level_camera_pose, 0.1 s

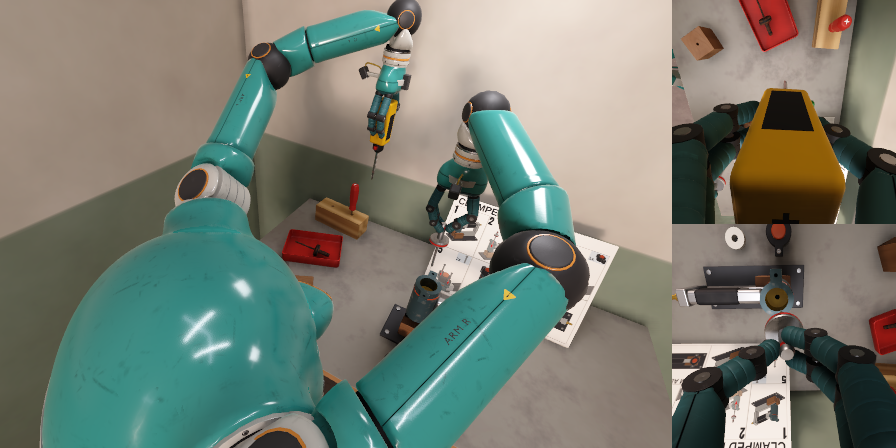R 264 394 536, 0 100 -1, -90 0 45, 1, tips 0 -11 145, 12 6 146, -12 8 147. L 142 291 785, -1 100 0, 54 0 84, 36, tips 0 28 145, 12 -25 146, -12 -25 147. Base. Camera 754, 5 61 79, 100 -8 0
R566599384500600499410500545001t500500500i500500500m500500500 L535573446499600500554500584036t500500500i500500500m500500500 B500500500

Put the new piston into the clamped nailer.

R566598384500600499411500545000t500505498i500497499m500494498 L535572446499600501554500584021t500476492i500520493m500519494 B500500488
